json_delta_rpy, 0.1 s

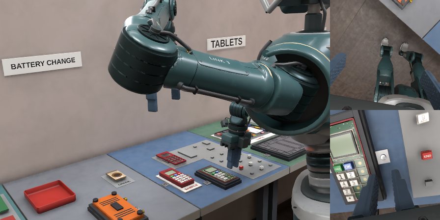R 292 -245 869, 10 8 -99, -44 -89 -11, 21. L 328 202 1211, -1 -1 -100, 0 -100 1, 110. Base. Camera -46 920 1401, 45 -86 -26, -89 -45 -4

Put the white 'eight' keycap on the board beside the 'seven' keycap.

{"right": {"position": {"x": -8.0, "y": -22.5, "z": 0.0}, "rotation": {"roll": -0.9, "pitch": 0.9, "yaw": -0.1}}}
